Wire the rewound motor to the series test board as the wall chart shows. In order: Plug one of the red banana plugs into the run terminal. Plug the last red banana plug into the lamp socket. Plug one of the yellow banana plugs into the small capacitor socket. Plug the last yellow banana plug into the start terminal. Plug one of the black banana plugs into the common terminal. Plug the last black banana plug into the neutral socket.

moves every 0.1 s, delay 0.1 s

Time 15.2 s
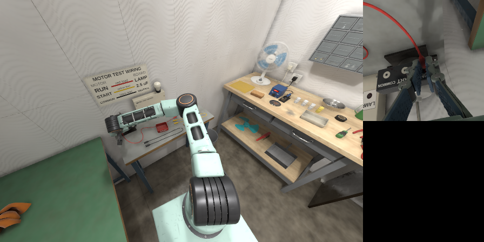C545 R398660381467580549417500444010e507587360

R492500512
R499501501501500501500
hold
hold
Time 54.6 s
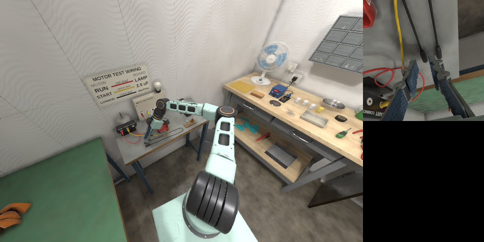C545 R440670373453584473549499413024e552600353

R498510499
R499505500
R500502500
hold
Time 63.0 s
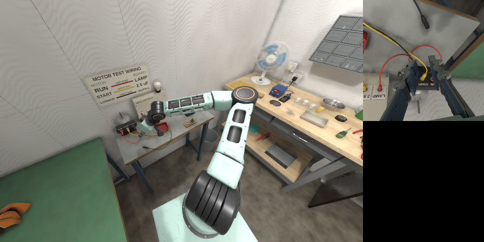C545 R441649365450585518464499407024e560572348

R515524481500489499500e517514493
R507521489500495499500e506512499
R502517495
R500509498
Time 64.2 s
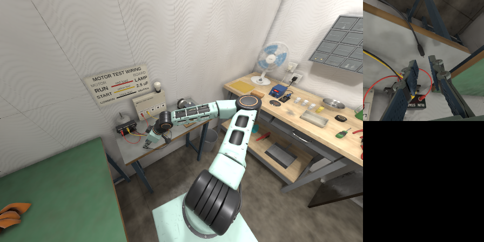C545 R445663358449585511478499402024e567580346

R492524504500499500500e490519507
R494520502
R495516501
R497510500
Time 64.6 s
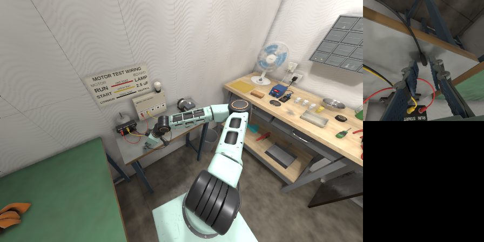C545 R442672360448585509480498402024e563587349

R500504500
hold
hold
R500503500500500500490
R500503500500500500490
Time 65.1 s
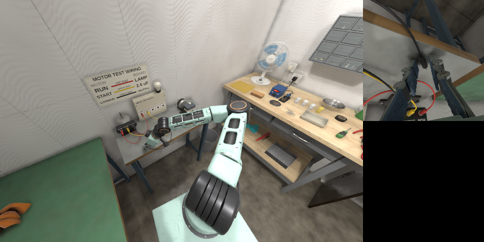C545 R441674360448585510480499402024e562589349

R500503501500500499490
R500502501500500499493
R500502501500500500493
R500502501500500500495
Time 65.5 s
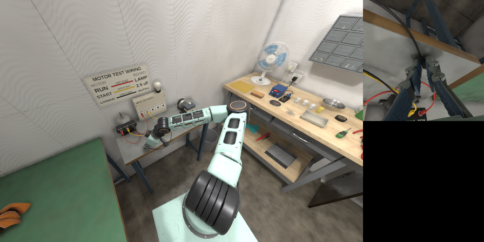C545 R441674360448585509480499402011e562589349

R500502501500500500495
R500502501500500499495
R502494502
R504481504e504487497
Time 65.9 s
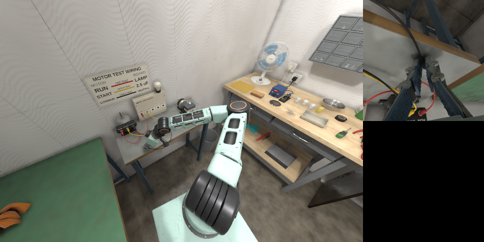C545 R441674360448585509480498402010e562589349

R506470512500502500500e507483495
R508467524500506500500
R511471537500512500500
R512478547500519500500
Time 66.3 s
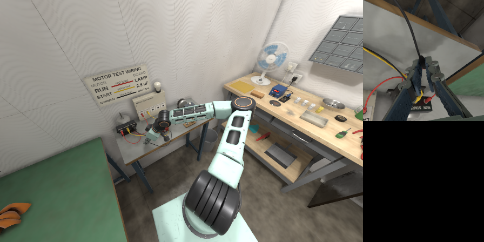C545 R444663366449585512476499403010e564582347

R514485554500523500500e500493499
R514491555500523500500
R516495557501524500500
R516498556501523500500e488498506
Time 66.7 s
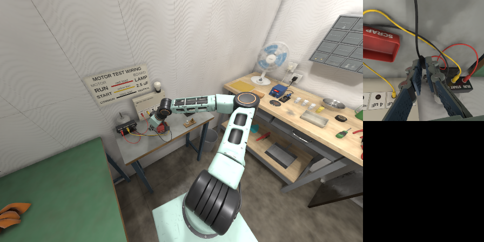C545 R449656388455586526447498415010e564577347

R516501556501522500500e488503507
R515503554501520499500e483503509
R512504552501516500500e483506509
R509504546501509500500e485508508
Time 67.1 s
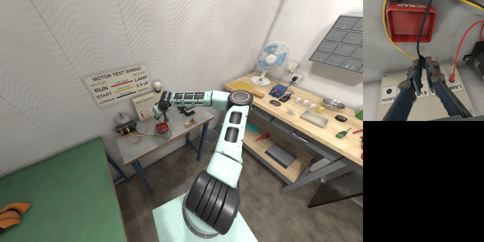C545 R456656413467586539422499437010e558577350

R507504540501504500500e487509507
R502503532e486508507
R498503525e487508506
R496502518e487506506
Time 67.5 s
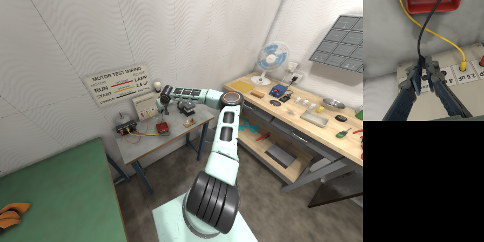C545 R459657431470586542417499444010e552581353

R496500512e491505504
Re497501501
hold
hold
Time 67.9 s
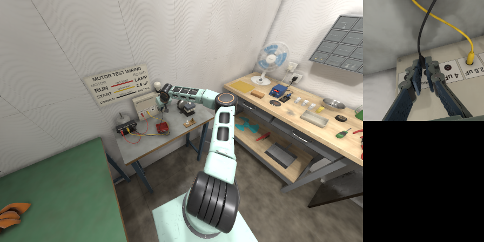C545 R458657437470585543417499444010e548583355

hold
hold
R499501501
R498501503
R497501504
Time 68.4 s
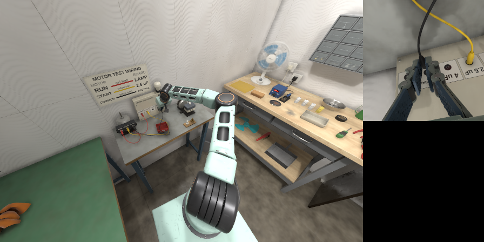C545 R457657437470585543417499444010e548582355

R497500505
R497500505
R497500505
R497500504
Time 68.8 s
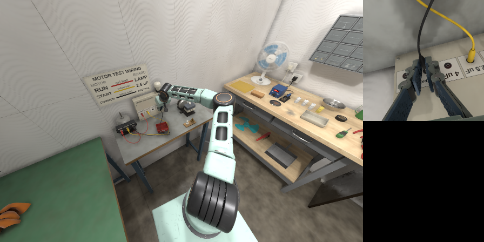C545 R456657439470585543417499444010e546583356

R497500504
R496500505
R496500505
R496500506
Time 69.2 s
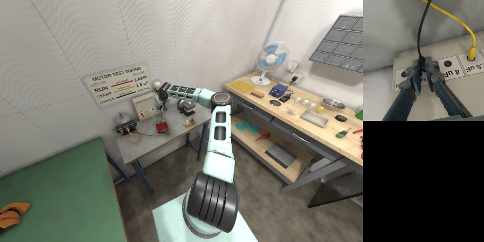C545 R455657441471586543417499444010e544583356

R495500506
R495500508
R494500509
R493500510
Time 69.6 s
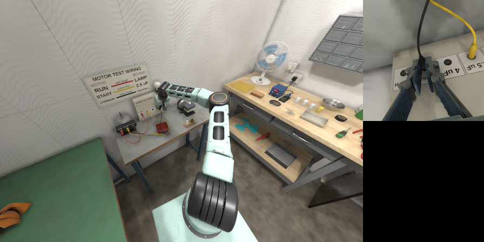C545 R454657442471586542417499444010e541584357

R493500510e494505502
R493500511e494507502
R499502501500500500500e500499500
R499501500502500501500
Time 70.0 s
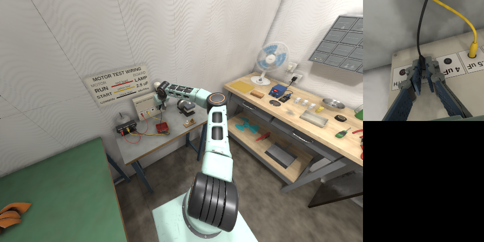C545 R453658443472587541417499444010e539585358

hold
R499500501
hold
hold
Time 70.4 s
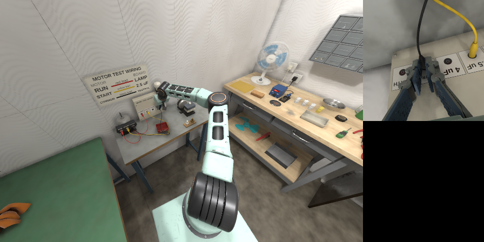C545 R454657443471586542417500444010e541584357

R499499500501500501500
R500499499
hold
hold
R500499499500500500514
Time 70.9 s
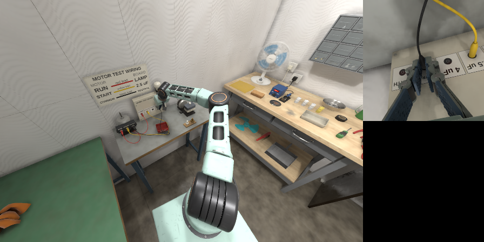C545 R454657442471586543417500444010e542584357

hold
hold
hold
R504495495
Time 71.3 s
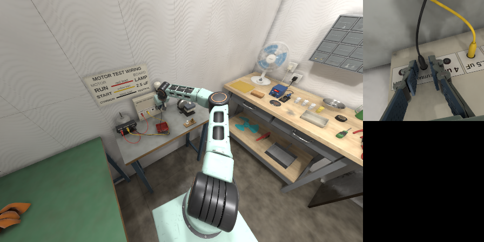C545 R454657442471586543417500444024e542583357

R510485487
R515474478
R519466472e532477485
R521461469e533475482
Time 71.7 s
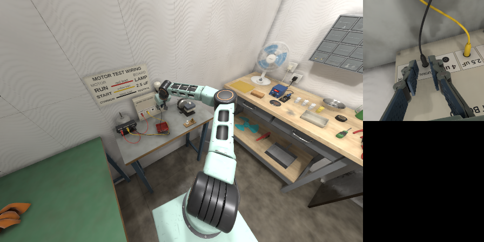C545 R458651437471585543417500444024e548578354

R522458468e531471479
R520460469e528473478
R518464472e523477480
R514470478e518482483
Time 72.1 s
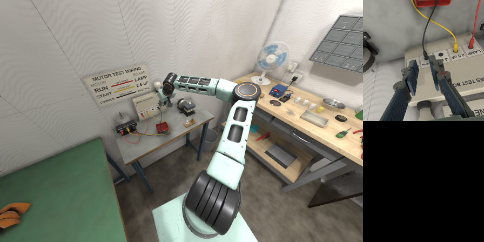C545 R467634423471585543417500444024e562566345

R511477483
R507485489
R503493495
hold
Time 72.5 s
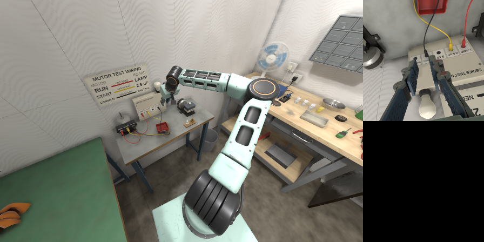C545 R472624415471586543417500444024e568560339

hold
hold
hold
R500500500
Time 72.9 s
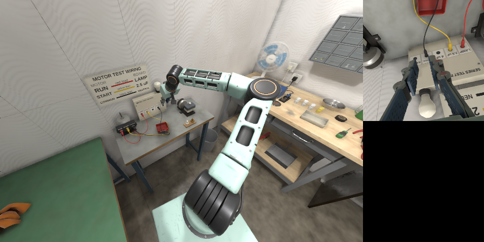C545 R472623415471586543417500444024e568559339

hold
hold
hold
hold
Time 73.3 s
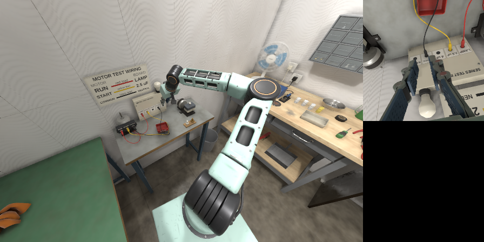C545 R472623415471586542417499444024e568559339

hold
hold
hold
hold
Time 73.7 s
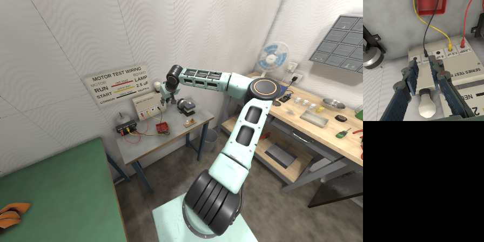C545 R472623415471586542417499444024e568559339

done
